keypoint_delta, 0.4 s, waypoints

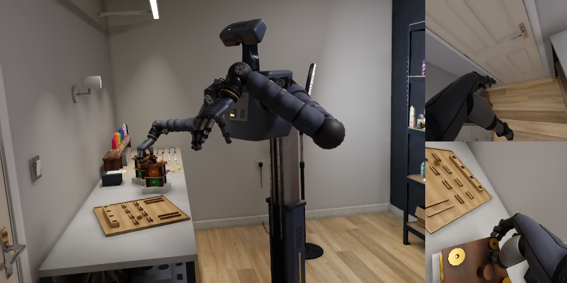R -400 447 2196, -2 100 -1, -75 -2 -66, 27, tips 15 26 124, 24 67 125, 7 68 125, -10 40 66, -22 39 59. L -13 189 1163, 0 100 0, 84 0 54, 96, tips 15 12 123, 21 -106 124, 4 -106 125, -13 -107 122, -28 -104 102. Base. Camera 625, -1 16 99, 100 6 0

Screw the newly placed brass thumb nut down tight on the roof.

R499498499497500495508501506t500505500i500496500m500495500r500500499l500501500 L500500500 B500500500
